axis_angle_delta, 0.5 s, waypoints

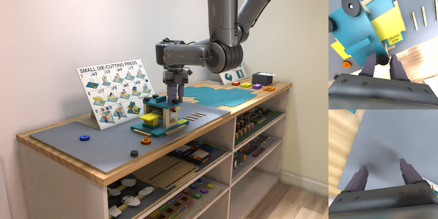R 533 -223 897, -3 3 -100, -66 75 4, 79. L 300 71 978, 0 0 -100, -61 -79 0, 35. Base. Camera -420 1035 1307, 60 -74 -30, -78 -63 0

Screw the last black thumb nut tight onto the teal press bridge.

right position: 0.0 0.0 0.0
left position: -0.1 0.1 1.4; rotation: 0.01 -0.01 1.00 35.5; gripper: 3.9
base: 0.0 0.0 0.0
